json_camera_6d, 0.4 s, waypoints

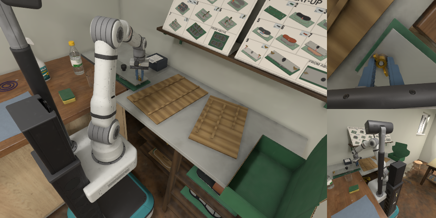R -151 -200 1154, -8 73 68, -100 -5 -5, 21. Base. Camera 711, 8 -73 -68
{"arm": {"position": [-0.151, -0.200, 1.154], "rotation": [0.002, 0.682, -0.731, -0.997, -0.054, -0.053], "gripper": 0.021}, "base": [0.000, 0.000, 0.000]}

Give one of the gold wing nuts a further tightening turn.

{"arm": {"position": [-0.151, -0.201, 1.154], "rotation": [-0.089, 0.674, -0.733, -0.993, -0.116, 0.014], "gripper": 0.009}, "base": [0.000, 0.000, 0.000]}
